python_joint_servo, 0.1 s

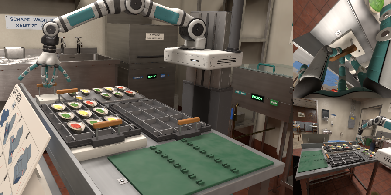R joints 17 65 49 2 59 -101, 784 -217 82, 12 -1 -99, 11 99 0, 13, tips 0 -15 147, 111 -36 129, 8 12 149, -8 12 149, -111 -36 130. Torso joints 769. Base. Camera 1187 1079 377, -59 -77 -26, -80 60 3
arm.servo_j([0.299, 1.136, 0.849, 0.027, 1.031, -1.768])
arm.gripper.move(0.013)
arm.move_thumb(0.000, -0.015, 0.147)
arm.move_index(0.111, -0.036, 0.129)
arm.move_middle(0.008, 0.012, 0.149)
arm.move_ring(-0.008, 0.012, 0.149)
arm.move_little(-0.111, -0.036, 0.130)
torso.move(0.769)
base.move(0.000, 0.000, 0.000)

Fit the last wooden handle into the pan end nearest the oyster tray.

arm.servo_j([0.296, 1.079, 0.903, 0.026, 1.036, -1.763])
arm.gripper.move(0.000)
arm.move_thumb(0.000, -0.011, 0.145)
arm.move_index(0.112, -0.037, 0.129)
arm.move_middle(0.008, 0.010, 0.147)
arm.move_ring(-0.007, 0.009, 0.148)
arm.move_little(-0.112, -0.036, 0.129)
